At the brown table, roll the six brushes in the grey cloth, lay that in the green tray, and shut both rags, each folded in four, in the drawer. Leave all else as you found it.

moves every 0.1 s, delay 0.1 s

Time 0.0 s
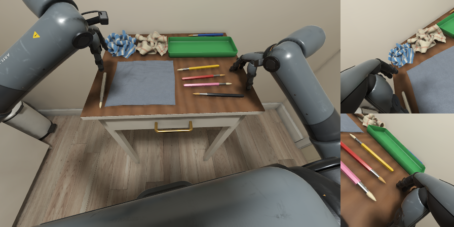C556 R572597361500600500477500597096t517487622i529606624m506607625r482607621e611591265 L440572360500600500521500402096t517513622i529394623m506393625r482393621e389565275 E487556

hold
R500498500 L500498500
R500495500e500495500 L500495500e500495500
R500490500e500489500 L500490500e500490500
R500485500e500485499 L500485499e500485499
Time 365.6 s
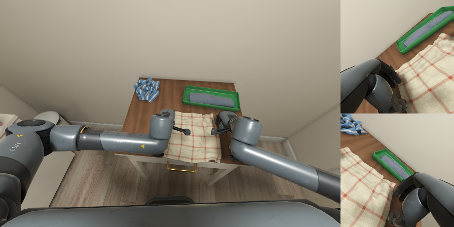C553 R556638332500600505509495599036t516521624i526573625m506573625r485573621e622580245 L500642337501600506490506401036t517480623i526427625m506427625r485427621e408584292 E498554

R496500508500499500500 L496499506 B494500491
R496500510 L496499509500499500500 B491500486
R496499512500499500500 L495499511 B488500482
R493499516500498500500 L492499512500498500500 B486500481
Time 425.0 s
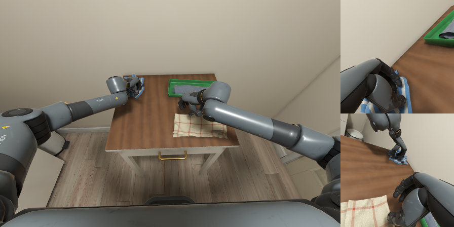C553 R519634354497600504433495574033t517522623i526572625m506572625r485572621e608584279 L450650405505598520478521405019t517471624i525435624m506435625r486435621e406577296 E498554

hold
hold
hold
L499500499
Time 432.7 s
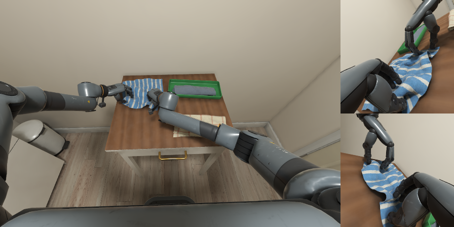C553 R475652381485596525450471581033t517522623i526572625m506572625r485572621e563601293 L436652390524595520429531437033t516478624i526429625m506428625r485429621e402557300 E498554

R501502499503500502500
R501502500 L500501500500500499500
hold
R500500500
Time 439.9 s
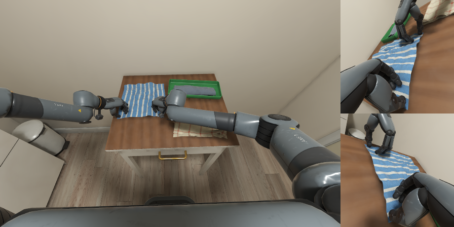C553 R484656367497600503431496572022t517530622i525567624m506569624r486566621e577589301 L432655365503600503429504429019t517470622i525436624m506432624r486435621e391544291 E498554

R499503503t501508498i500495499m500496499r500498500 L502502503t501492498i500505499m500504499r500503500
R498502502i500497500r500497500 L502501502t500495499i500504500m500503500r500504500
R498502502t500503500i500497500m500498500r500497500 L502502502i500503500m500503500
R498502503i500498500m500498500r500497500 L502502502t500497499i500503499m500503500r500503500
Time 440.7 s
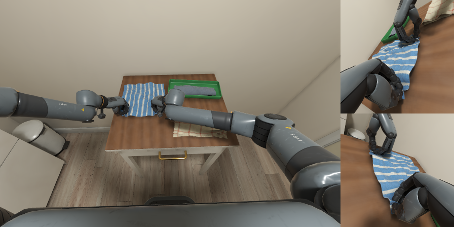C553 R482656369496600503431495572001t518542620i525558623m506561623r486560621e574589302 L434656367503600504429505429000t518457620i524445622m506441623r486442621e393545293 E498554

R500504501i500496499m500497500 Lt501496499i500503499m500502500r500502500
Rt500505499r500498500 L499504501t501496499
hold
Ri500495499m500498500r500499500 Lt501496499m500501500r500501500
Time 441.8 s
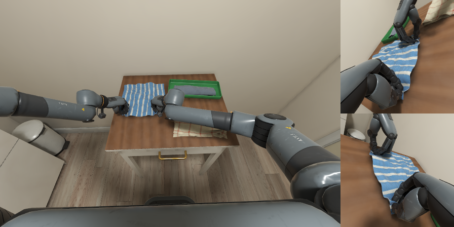C553 R482656369496600504431495572000t518542621i525558624m506558624r487555621e574589302 L434656368504600504429505430000t517456620i524447623m506444622r487447621e393545293 E498554

R501491498 L501491497m500501500
R501487497i499493498r500499500 L502487497499500500500
R501486495499500500500m500497499 L501486495498500500500i500505498
R500485495498500500500t501507497 L501486495498500500500
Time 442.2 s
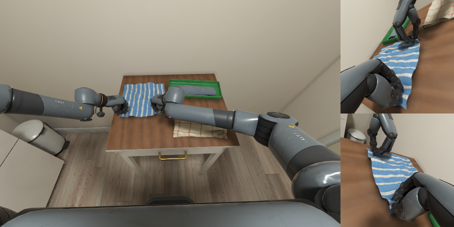C553 R483652367497600503431496572000t518543621i525559624m506558624r487555621e576588302 L434652366503600502429503429000t517455620i524446623m506445623r487447621e393541292 E498554

R500487496497500500500t501508497i499492498r500499500 L501488495498500500500t500507504i500499502m500499502r500503500
R500493497 L501493497t500505504i500501502m500501502r500502500
R500497499m500497499 Lt500502502i500503500m500503501r500501500
Rr500499500 Lt500497500i500503499m500505500
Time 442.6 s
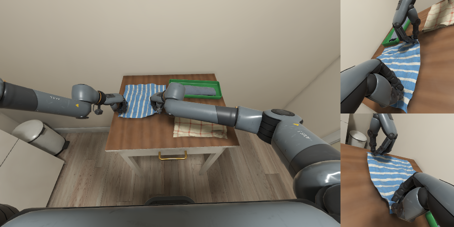C553 R483648366497600500431498572000t518542621i524558624m506557624r487554621e577586302 L435648364503600500429502429000t516461624i524446625m506445625r487449621e393535292 E498554

R500500500t501509497i499492497m500497499 L500500500t501494498i500505498m500501499
Lt502488496i499508497m500502498
Rm500497499 L500500500t502491497i499506498m500500499r500498500
L500501501t501502499i500497500m500493501r499491501
Rm500496499 L499501503501500500500t501515501i501488501m500488501r499487500
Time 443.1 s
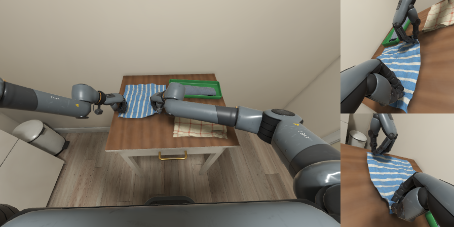C553 R483648366497600499431499572000t518542622i524558624m506557624r487553621e577586302 L435648364503600500429502429000t516458623i524448625m506447624r487448621e394535292 E498554

L499502504t500520501i502482500m500483501r499486500
Rt501510496 L498502505502500500500i501485500r499491499
Ri499491497r500499500 L499503505r499492500
L499504504501500500500t500503500i500497500
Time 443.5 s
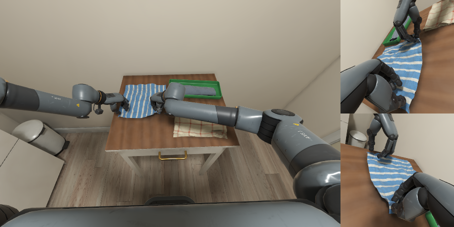C553 R483648366497600499431499572000t518542622i524558624m506556624r487553621e577586302 L434648366503600502429503430027t517475624i525432625m506431625r486433621e393537292 E498554

L500504504
L500505502501500500500
L500506501
L499506500
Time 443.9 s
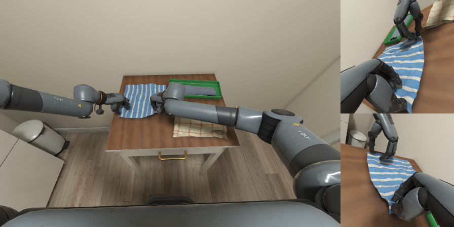C553 R483648366497600499431499572000t518542622i524558625m506556624r487552621e577586302 L434650367503600503429504430032t517478624i526429625m506429625r485428621e394539293 E498554

L500506500
L500506500
L500505500
L500504500
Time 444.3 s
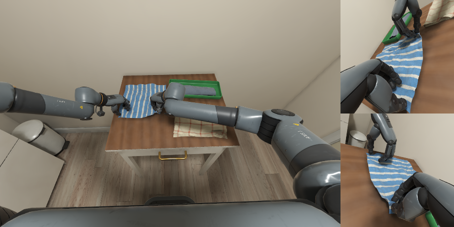C553 R483648366497600499431499572000t518542622i524558625m506556624r487552621e577586302 L434653367503600503429504430032t517478624i526429625m506429625r485428621e394542293 E498554

L500502500
L500501500
hold
hold
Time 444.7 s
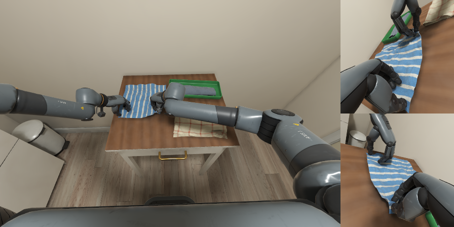C553 R483648366497600499431499572000t518542622i524558625m506556624r487552621e577586302 L434654367503600503429504430032t517478624i526429625m506429625r485428621e394543293 E498554

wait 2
L500501500
L500502500
L500503500
L500503500
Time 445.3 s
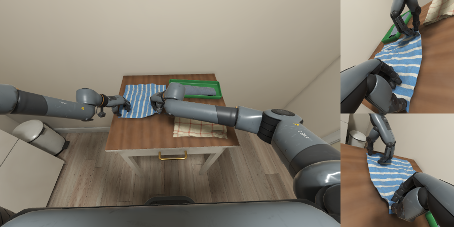C553 R483648366497600499431499572000t518542622i524558625m506556624r487552621e577586302 L434655368503600503429504430032t517478624i526429625m506429625r485428621e394544293 E498554

L500503499
hold
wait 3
L500503500t500496500i500502500m500501500r500505500
L501503501t501492499i500504499m500503499r501507500
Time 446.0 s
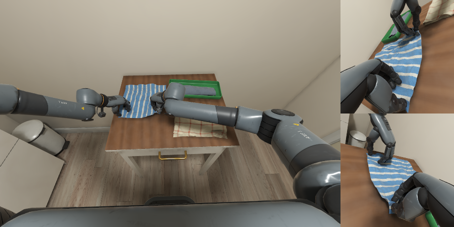C553 R483648366497600500431498572000t518542622i524558625m506556624r487552621e577586303 L434655368503600503429504430032t517478624i526429625m506429625r485429621e394544293 E498554

L502503501t501486497i499507498m500504498
L502503502t502484496i499508498m500505499r500504500
L502502502
L503501502i500504500m500503500
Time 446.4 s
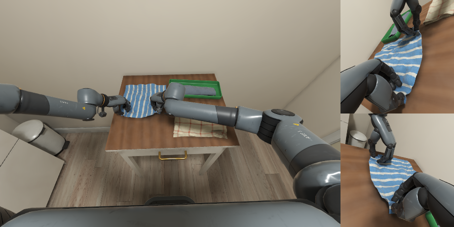C553 R483648366497600499431499572000t518542622i524558625m506556624r487552621e577586302 L434655368503600503429504430014t518466621i525436623m506433623r486435621e394544294 E498554

Lt500496500i500503500m500503500r500502500
Lt500497500i500503500m500503500r500503500
Lt500496499i500503499m500503499r500503500
L500501500t500499500i500502500m500503500r500504500
Lt499503501i500500501m500501500
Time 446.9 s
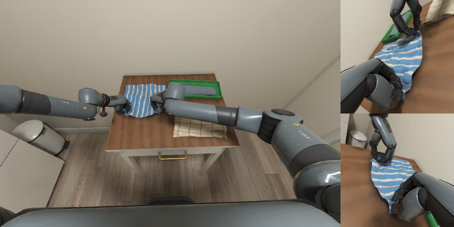C553 R483648366497600499431499572000t518542622i524558625m506556624r487552621e577586302 L435656369503600503429504430001t518457620i525442622m506438623r486439621e395545294 E498554

Lt499505502i500499501
Lt499505502i500498501m500500501r500501500
Lt499505502i500497501r500501500
hold
Lr500502500
Lt500504501
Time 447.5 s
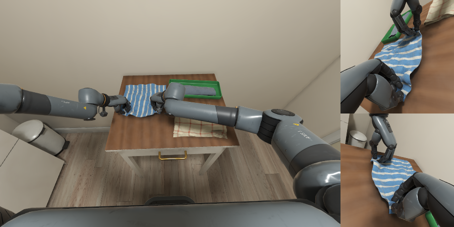C553 R483648366497600500431499572000t518542622i524558625m506556624r487552621e577586303 L435656369503600503429504430005t517462622i525440624m506439624r486442621e395545294 E498554

hold
Lt500505501r500499500
L498501499500500499500t499506501i500497500m500498500r500495500
Lt499509502i501494501m500495501r499491500
L498501498501500499500t500511502i501492501m500493501r499491500
L498501498i500495500m500495500r499493500
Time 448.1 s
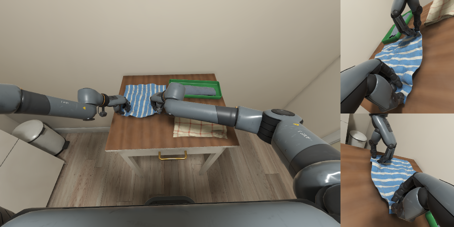C553 R483648366497600499431499572000t518542622i524558625m506556624r487552621e577586302 L435655369504600503429505430012t517466622i525437624m506437625r486439621e394545294 E498554

L498501498t500513501i501494500m500494500r499493500
L498501498501500499500t499513501
Lt499512500
hold
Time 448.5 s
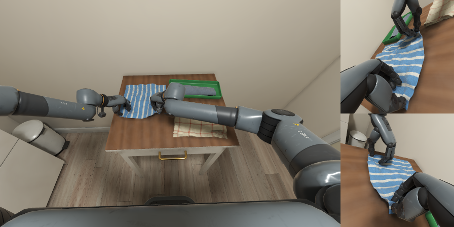C553 R483648366497600499431498572000t518542622i524558625m506556624r487552621e577586302 L434655368505600505429507430031t517476623i526429625m506429625r485430621e393545292 E498554

Lt500506500r500499500
hold
Lt500502501
hold
L499500499499501500500t500501501
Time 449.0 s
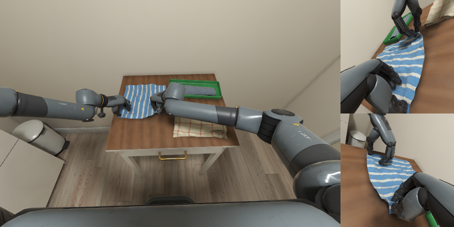C553 R483648366497600499431498572000t518542622i524558625m506556624r487552621e577586303 L434655368505600505429507430037t516482623i526428625m506428625r485428621e392545292 E498554

L499496499498501501500t501500501
L500493499498500502500t501499500
L501493499498500502500t500497500
L500494499499500502500t500497500
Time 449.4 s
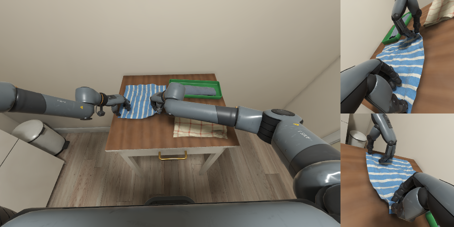C553 R483648366497600499431499572000t518542622i524558625m506556624r487552621e577586302 L434653367503600502429504430036t517481624i526428625m506428625r485428621e394542293 E498554

Lt500497500
hold
hold
L500500500499499500500t500498500i500502500m500502500r500502500
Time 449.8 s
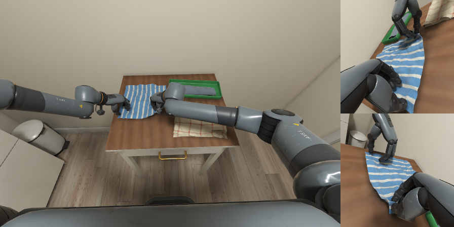C553 R483648366497600499431499572000t518542622i524558625m506556624r487552621e577586302 L434652367502600502429502430033t517478624i526428625m506428625r485428621e395540294 E498554

L500500499499498500500
L499501498500496500500
L498502497500495500500
L498503497500496500500
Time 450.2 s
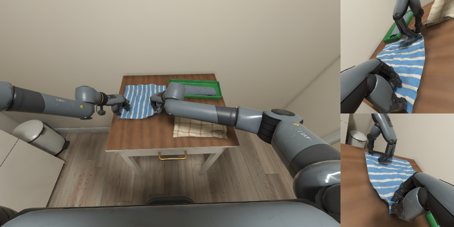C553 R483648366497600499431499572000t518542622i524558625m506556624r487552621e577586302 L433652367502600501432502427030t517477624i526430625m506430625r485430621e394540293 E498554

L499505499500498500500
L500505499
L501504500
L500502500
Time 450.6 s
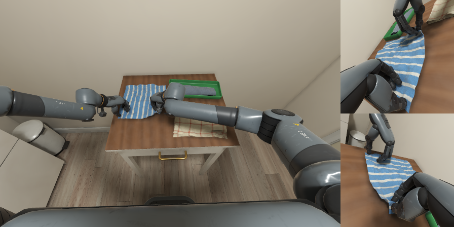C553 R483648366497600499431499572000t518542622i524558625m506556624r487552621e577586302 L433654366502600501434502425030t517477624i526430625m506430625r485430621e392543291 E498554

hold
hold
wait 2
L500501500
L500503500
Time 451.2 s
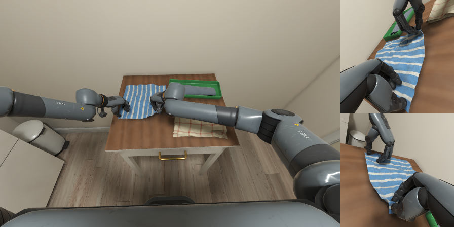C553 R483648366497600499431499572000t518542622i524558625m506556624r487552621e577586302 L433655366502600501434502425030t517477624i526430625m506430625r485430621e392544291 E498554

L500504500
L500504500
Lt500499499
hold
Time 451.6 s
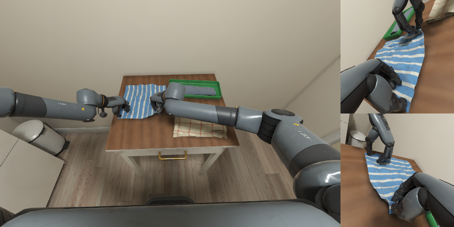C553 R483648366497600500431498572000t518542622i524558625m506556624r487552621e577586303 L433655367501600501434502425030t517477624i526430625m506430625r485430621e392545292 E498554

Lt500499499
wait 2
Lt500500501i500501500m500501500r500503500
L501504500t500494499i500504499m500503499r501506500
L501504501t501488498i499507499m500505499
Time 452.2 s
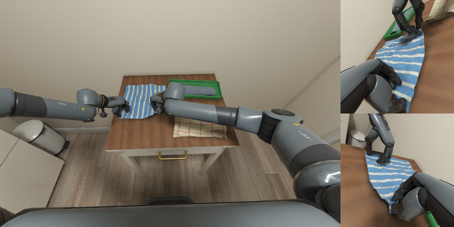C553 R483648366497600500431498572000t518542622i524558625m506556624r487552621e577586303 L433655367501600501434502425030t517477623i526430625m506430625r485431621e392545292 E498554

L502504502t501484496i499508498m500505498r500504500
Li499507498m500504498r500503500
L502503501t501492498i500505499m500504499r500503500
L501503501r500503500
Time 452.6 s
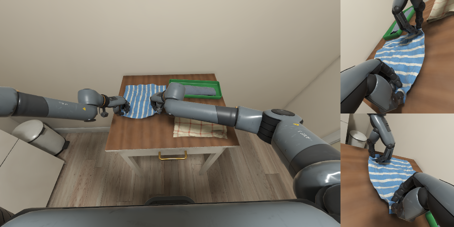C553 R483648366497600499431499572000t518542622i524558625m506556624r487552621e577586302 L434656367502600501434502425007t518462620i525440622m506437623r486437621e392545292 E498554

L501503501i500502500
L501503501t500497500i500502500m500502500r500503500
L502503502i500502500
L502504502t500497500i500502500m500502501r500502500
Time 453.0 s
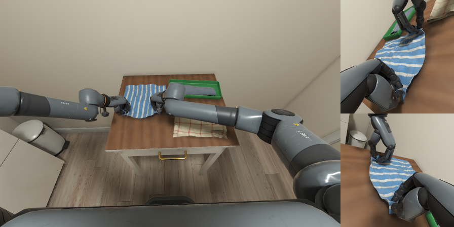C553 R483648366497600500431498572000t518542622i524558625m506556624r487552621e577586303 L435656368502600501434502425001t518460620i524443622m506440622r486441621e393546293 E498554

Lt500496499i500503500m500502500r500502500
Lm500502500r500502500
L500504500t500495499m500502500r500502500
Li500503499m500502500r500502500
Lt501494498i500504499m500502500r500502500
Lt501493498m500502500
Lr500501500
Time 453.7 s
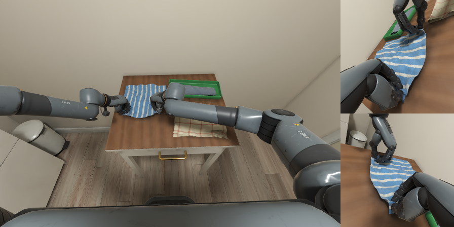C553 R483648366497600500431498572000t518542622i524558625m506556624r487552621e577586303 L435656369502600501434502425000t518459621i524444623m506444623r487445621e394546294 E498554

Lm500502500r500501500
R500498501501500500500 L500502498i500505499r500501500
R500495501503500500500 L500498496500500500500t501493498r500501500
R500490499 L500491494i500506498m500502499r500501500
R500484495500500500500 L500483492501501499500t501492497i499507498r500502500
R500480492498500500500 L501477490m500503499
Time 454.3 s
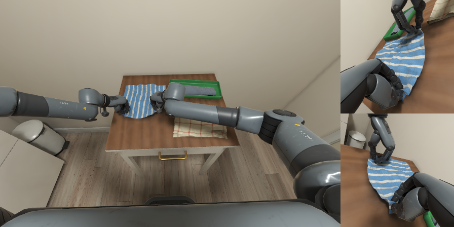C553 R483646365497600502431497572000t518542622i524558625m506556624r487552621e578585302 L435654367502600501434502425000t517459621i524444624m506445623r487447621e392544291 E498554

R501479490497500500500 L501476489
R501478490497500500500 L501476489498501500500
R501479490497500500500 L501477490497501500500
R501479490496500500500 L502476490496500499500
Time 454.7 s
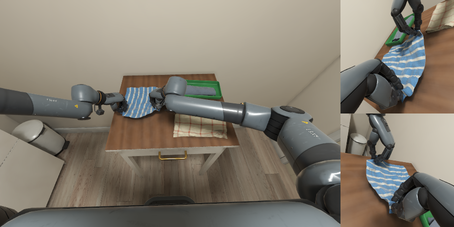C553 R483638362497600499431499572000t518542622i524558625m506556624r487552621e581582303 L435646364503600502433503426000t517458621i524444624m506445623r487448621e390535288 E498554

R501479490496500500500 L501476489496500499500e508470498
R500480490497500500500 L501476491497500500500e502479493
R500484490497500500500 L500481491497500500500e495491489
R500485491497500500500 L500484491497500500500e493495489
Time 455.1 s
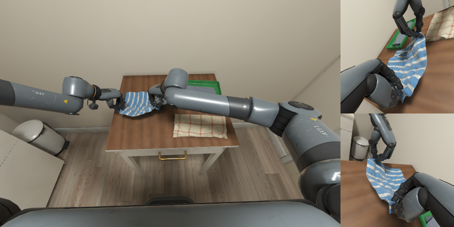C553 R483628357497600494431502572000t518542622i524558625m506556624r487552621e583578304 L436633359503600497433500426000t517458621i524445624m506445623r487448621e391523286 E498554

R500485491497500499500 L500484490496500500500e494494489
R501482490496500500500 L501480488496500499500e494492487
R502481488496500500500 L501479486495500500500e494492486
R501480487496499500500 L501477486495500500500e495492486
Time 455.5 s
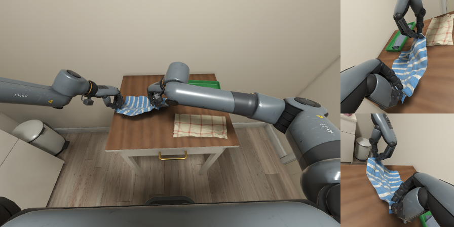C553 R483621353497599489431506572000t518542622i524558625m506556624r487552621e585575304 L436626354503600492433497426000t517458621i524445624m506445623r487448621e389521280 E498554

R500480487496499500500e503488503 L501478486495500500500e495492485
R500480488496500500500 L501478486495500499500e495493485
R501481487496500499500 L501478487495500499500e495494485
R501481486496500499500 L501478486495500500500e495495485
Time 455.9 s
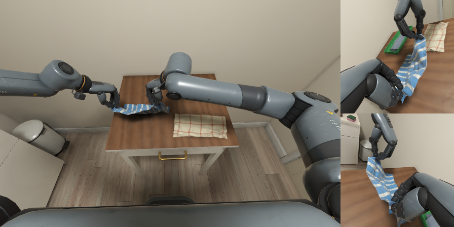C553 R484613348497599484431510572000t518542622i524558625m506556624r487552621e587571305 L436617348503599486433492426000t517458621i524445624m506445623r487448621e386517273 E498554

R501482486496500500500 L501479485495500500500e495496485
R501483485496500500500 L501480484495501500500e494498484
R501483484497500500500 L502480483496501500500e493501482
R501483483497500500500 L501481482497500500500e492503480
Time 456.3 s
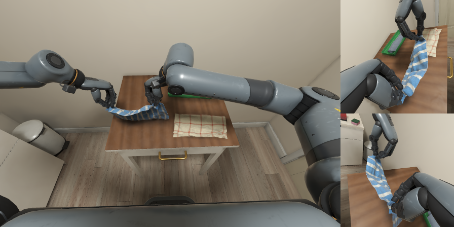C553 R484604341498597478431515571000t518542622i524558625m506556624r487552621e588568306 L437607341504598479433487427000t517459621i524445624m506445623r487448621e383515266 E498554

R501484483497500500500 L501481481497500500500e492505480
R501484483497500500500 L501482481496500500500e492507481
R501485483497500500500 L501482481496500500500e492509481
R501484483497500499500 L501482481496500500500e493509481
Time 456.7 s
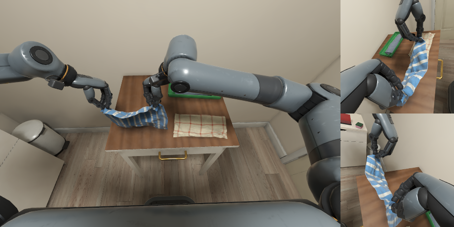C553 R485597333497596474431517570000t518542622i524558625m506556624r487552621e590565306 L437599333504597474433483428000t517459621i524445624m506445623r487448621e380518257 E498554

R501486484497500500500 L501484483497500500500e495508484
R501488487498500500500 L501487486497500500500e496507487
R500492491498500500500 L501491490e497506492
R500494495 L501494494
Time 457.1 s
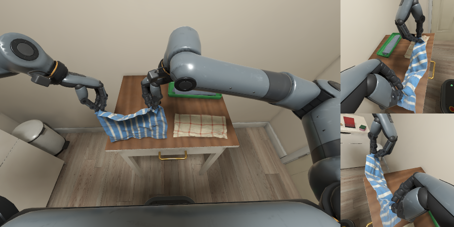C553 R485591326498595470431520570000t518542622i524558625m506556624r487552621e590563306 L438592325504595470433480428000t517459621i524445624m506445623r487448621e377521249 E498554

R500497498 L500497497499500500500
hold
hold
hold
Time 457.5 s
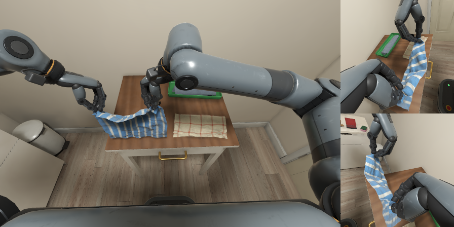C553 R485589325498595469431521570000t518542622i524558625m506556624r487552621e590562306 L438590323504595469433479429000t517459621i524445624m506445623r487448621e377523247 E498554

hold
hold
hold
hold
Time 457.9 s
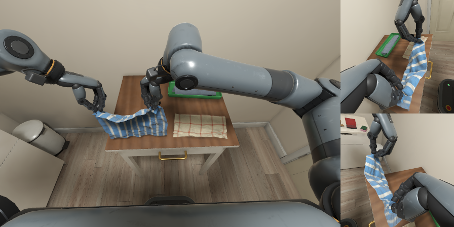C553 R485589325498595469431521570000t518542622i524558625m506556624r487552621e590562306 L438590323504595469433479429000t517459621i524445624m506445623r487448621e377522248 E498554

hold
hold
hold
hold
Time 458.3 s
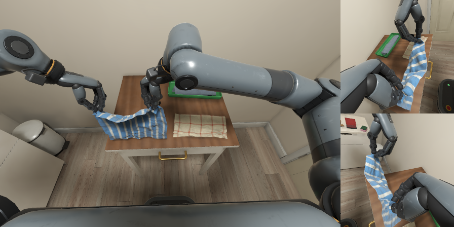C553 R485589325498595469431521570000t518542622i524558625m506556624r487552621e590562306 L438590323504595469433479429000t517459621i524445624m506445623r487448621e377522248 E498554

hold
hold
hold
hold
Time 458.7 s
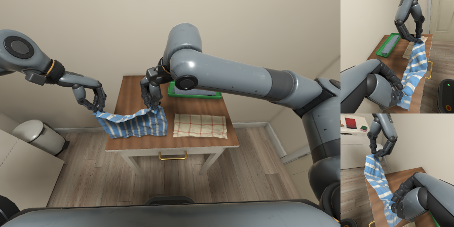C553 R485589325498595469431521570000t518542622i524558625m506556624r487552621e590562306 L438590323504595469433479429000t517459621i524445624m506445623r487448621e377522248 E498554

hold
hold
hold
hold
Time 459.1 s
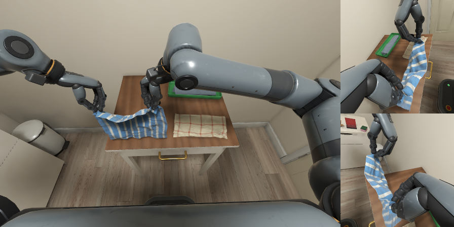C553 R485589325498595469431521570000t518542622i524558625m506556624r487552621e590562306 L438590323504595469433479429000t517459621i524445624m506445623r487448621e377522248 E498554

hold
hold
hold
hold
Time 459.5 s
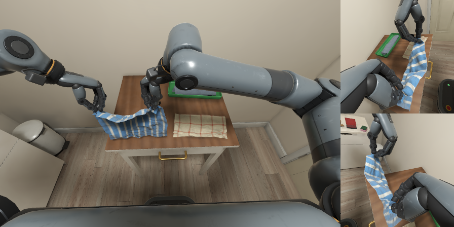C553 R485589325498595469431521570000t518542622i524558625m506556624r487552621e590562306 L438590323504595469433479429000t517459621i524445624m506445623r487448621e377522248 E498554

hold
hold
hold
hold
